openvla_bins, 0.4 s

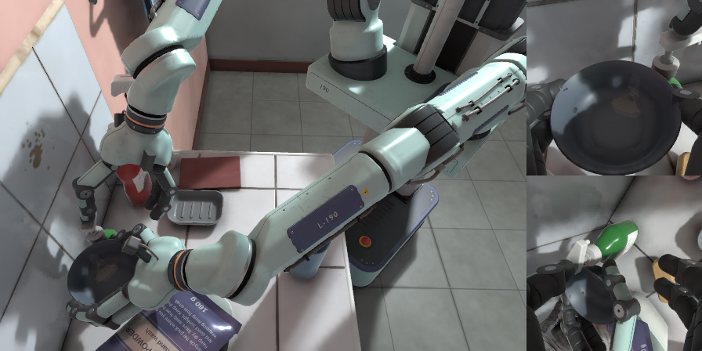R -255 61 647, -38 80 47, 74 -5 68, 94, tips 0 -57 177, 15 60 178, -15 60 178. L -277 170 616, -87 16 46, 18 -77 61, 102, tips 0 66 177, 15 -60 178, -15 -56 178. Camera 1523, 3 -61 -79

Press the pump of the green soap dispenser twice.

128 139 143 128 128 128 167 128 127 128 128 128 128 128 128 128 128 128 128 128 128 128 145 128 128 128 128 128 128 128 128 128
